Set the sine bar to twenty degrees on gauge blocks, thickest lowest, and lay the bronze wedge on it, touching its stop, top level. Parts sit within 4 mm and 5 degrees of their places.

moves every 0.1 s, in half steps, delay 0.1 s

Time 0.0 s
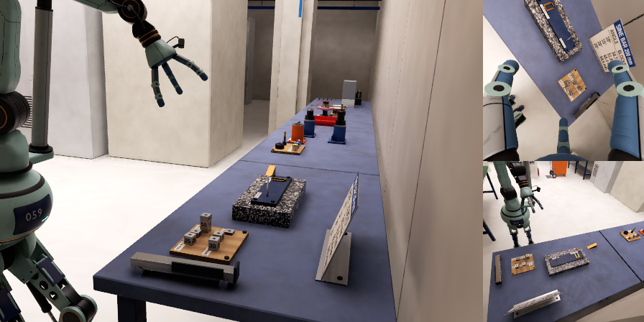C515 R458529551553585501522487403142t500418647i571541647m429541647e340456543

hold
B503502500
B510506500
B519513500
B528519500
B537525500
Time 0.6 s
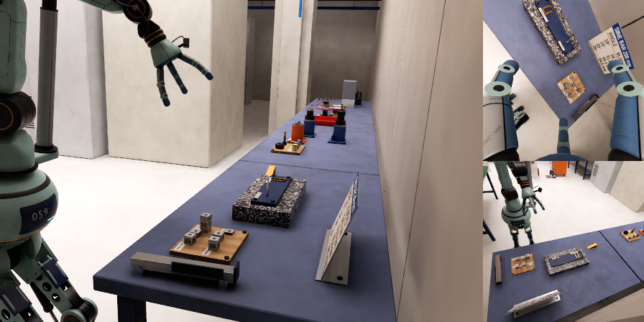C515 R463528553553585501522488403142t500418647i571541647m429541647e344456545

B543529500
B548532500
B551534500
B553535500
B552535500
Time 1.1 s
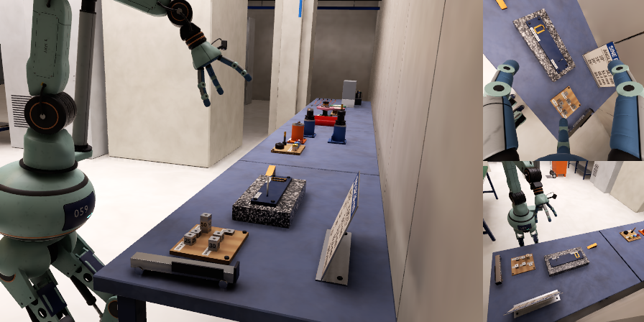C515 R492529562553585501522487403142t500418647i571541647m429541647e371456553

B549533500
B544530500
B539526500
B531521500
B523515499
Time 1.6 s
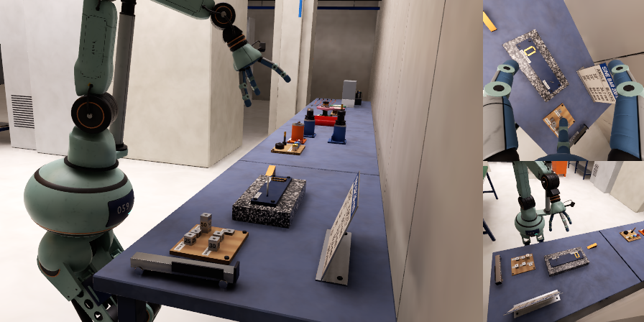C515 R521529571553585501522487403142t500418647i571541647m429541647e401456563

B514509499
hold
hold
R491504494498500500500t500502500i498499500m502499500 B500500500
R490514488496498501500t500512500i490494500m510494500
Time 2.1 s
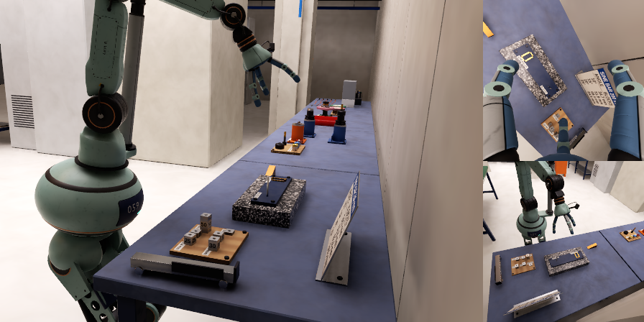C515 R526529573553585501522487403142t500418647i571541647m429541647e408456565

R486528477494496501500i490494500m510494500
R475538462491494502500t500510499i491495499m509495499
R463548453489492502500t500507499i491495499m509495499
R462554449489492504500t500506500i490495500m510495500
R462558447487490505500t500505500i489494500m511494500
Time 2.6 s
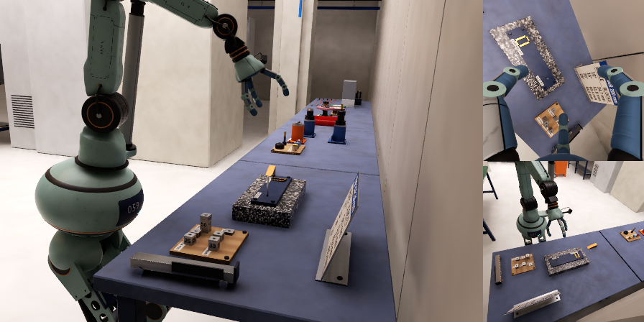C515 R520539564552585498527481406114t500434646i556532646m444532646e406455565

R462560445487490505500t500506500i489494500m511494500
R461558445489492506500t500507500i490494500m510494500
R461556445490492508500t500508500i490494500m510494500
R462558445490490510500t500509500i490494500m510494500
R462558445490490510500t500509500i490494500m510494500
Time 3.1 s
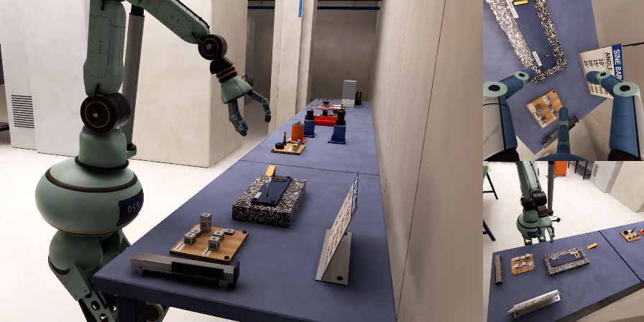C515 R509554549547588493537473411084t500444646i540524647m460524647e405455566

R462558447492490511500t500509500i490494500m510494500
R460558447492490511500t500511500i490494500m510494500
R461558445492488511500t500512500i490494500m510494500
R461558443493488513500t500512500i496497500m504497500
R463558443495490515500t500512500i496497500m504497500
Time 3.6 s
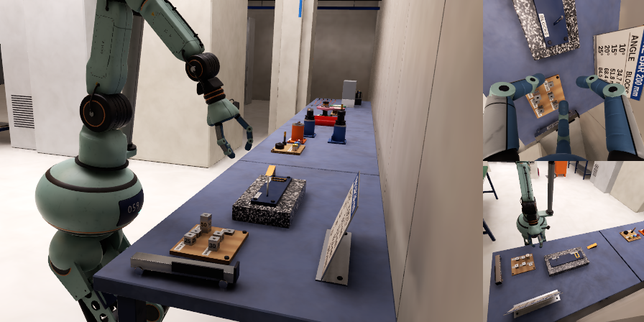C515 R498570534539592491549471418050t500461647i526515647m474515647e411456565

R462558445495490515500t500512500i497498500m503498500
R461558445497488516500t500505499i490494497m510494497
R461558445497488516500t500503500i498499500m502499500
R462558445499488516500t500507498i491495497m509495497
R462558445498488518500t500515495i484491492m516491492
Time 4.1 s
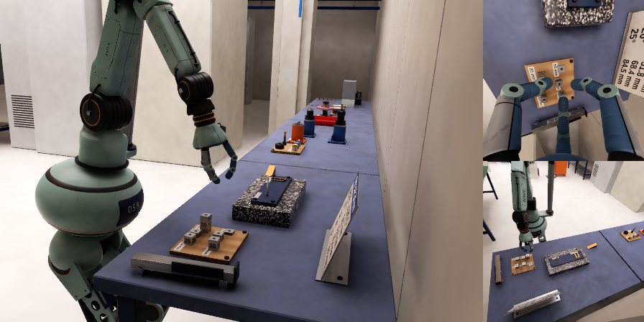C515 R487586519527596493561477424032t500473646i520511646m480511646e423459558

R462558445500488518500t500501501i503502501m497502501
R462558445502486519500t500495502
R462558445504486521500
R464558447504488521500
R469550453503490517500
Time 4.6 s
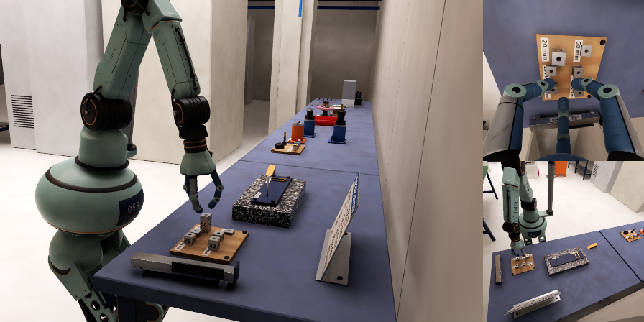C515 R477602505510599498573491433033t500475646i521512646m479512646e435467544

R473540462501492515500
R481526474502494511500
R489516485501496506500
R495508493
hold
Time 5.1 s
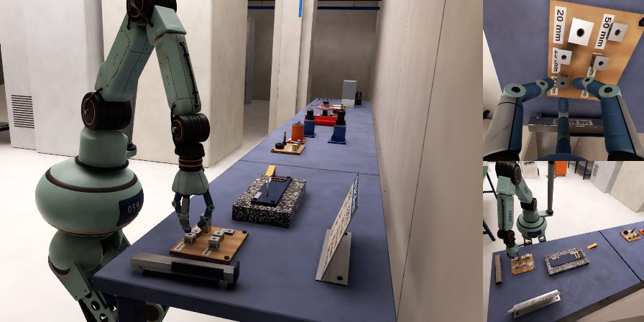C515 R471610497500600500578500437034t500474646i522512646m478512646e441474534

hold
hold
R502510500502500502500
R504520501
R504528501
R502530500t500504500i496498500m504498500
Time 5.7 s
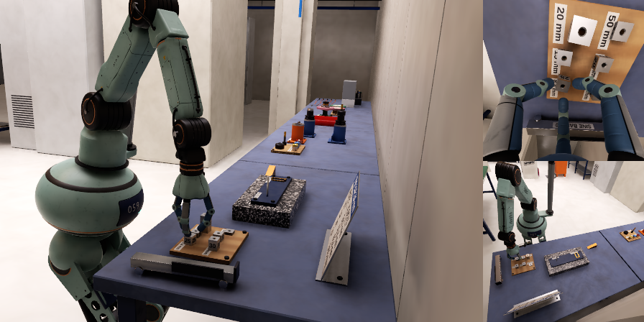C515 R471613497499600501578501437034t500474646i522512646m478512646e443476532

R500528500
R500518500t500504500i496498500m504498500
R500510500t500504500i496498500m504498500
Rt500500501i499500500m501500500
Rt500503499i496497498m505497498
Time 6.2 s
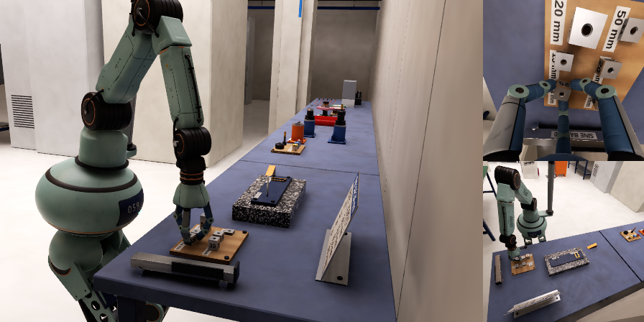C515 R471618497499600501578501437027t500479647i518511647m481511647e446479529

Rt500505497i493495496m508496496
hold
Ri493496497
R500496500t500503499i495498498m505498498
R500486500
R502470500
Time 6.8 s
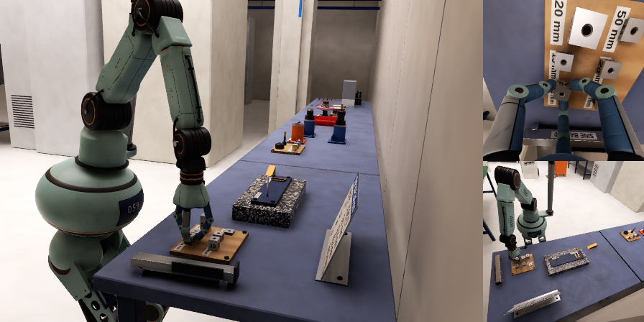C515 R471618497499600501578501437025t500479646i518510646m483510646e446479529

R505446505500498500500i494498498
R513428515
R529432535500498500500
R546444555500496500500t500505498i493497497m506497497
R557460567i492496497m507496497
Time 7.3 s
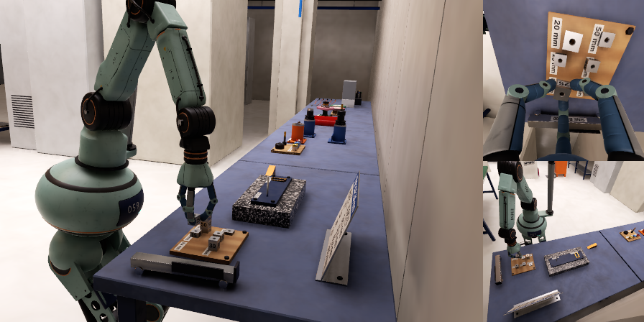C515 R475604501500600500578500438025t500479646i518510646m482510646e440471538

R562470574500496500500t500506498i492496496
R564476577502494500500
R564476577502494500500
R566474577
R566474577500496498500
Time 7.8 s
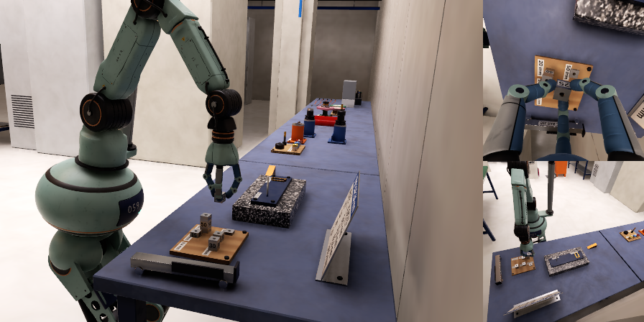C515 R491596520499600500581501442024t500479646i517510646m482510646e441468549

R564474577502494498500
R564474575502494500500
R566474577502494500500
R566476577
R564476577500496498500
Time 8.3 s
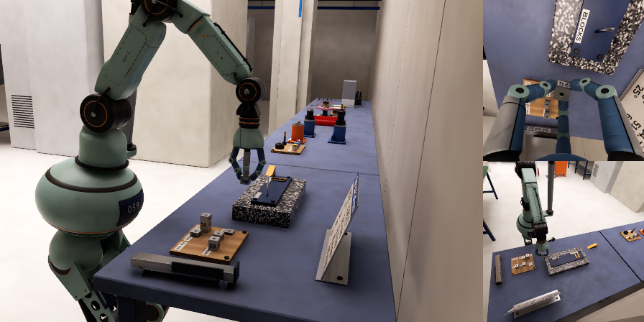C515 R509589541499600500584501445024t500479646i517510646m482510646e445470557

R561476572500494498500
R552482562
R539492547502498500500
R523506527502498500500
R510516512
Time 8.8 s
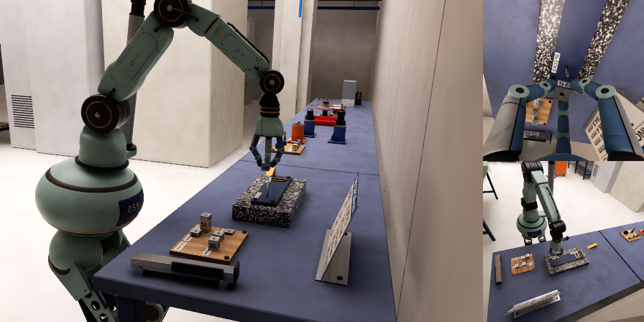C515 R524584559499600500585501448024t500479646i517510646m482510646e452473563

R504514503
hold
hold
hold
R500506498
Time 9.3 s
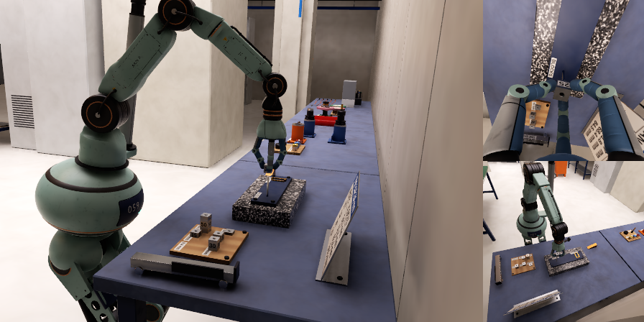C515 R525586560499600500586501449024t500479646i517510646m482510646e454475563

R501514496498498500500i493495497m508497497
R500518498
R502520500
R500522498500500502500
R500526498
